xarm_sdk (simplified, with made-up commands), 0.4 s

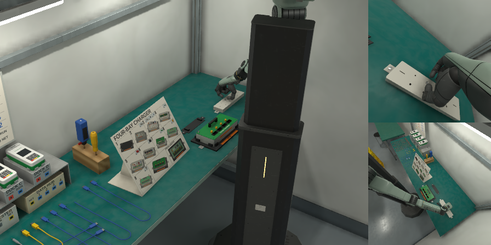R 567 347 30, 1 0 -100, 30 95 0, 11, tips 22 35 129, 23 78 131, 8 52 90, -14 48 79. Base. Camera -1892 -173 1428, 81 25 -53, 30 -95 0
arm.set_servo_cartesian([567.2, 347.2, 30.0, 179.8, 0.3, 162.4])
arm.set_gripper_position(84)
arm.move_thumb(22.3, 34.8, 128.8)
arm.move_index(23.3, 78.4, 130.7)
arm.move_middle(8.1, 52.3, 89.6)
arm.move_ring(-13.5, 48.0, 79.4)
base.move(0.0, 0.0, 0.0)

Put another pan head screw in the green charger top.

arm.set_servo_cartesian([568.1, 347.9, 20.5, 179.4, 0.0, 162.9])
arm.set_gripper_position(39)
arm.move_thumb(22.3, 38.8, 128.8)
arm.move_index(24.3, 73.2, 130.7)
arm.move_middle(8.1, 52.5, 89.1)
arm.move_ring(-13.5, 48.1, 79.1)
base.move(0.1, 0.0, 0.0)
